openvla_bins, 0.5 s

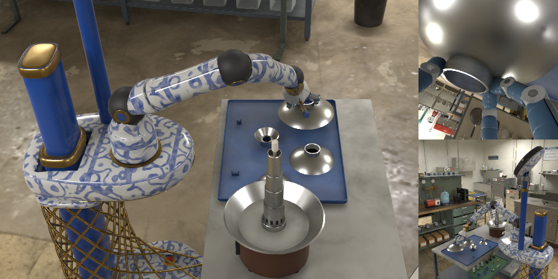R 310 -138 2070, 22 21 95, -96 -11 24, 36, tips 0 -62 146, 7 5 145, -6 5 146. Base. Camera 2123, -6 -76 -64

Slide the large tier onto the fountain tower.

127 123 120 128 130 130 38 128 128 128 128 128 128 128 127 128 128 128 128
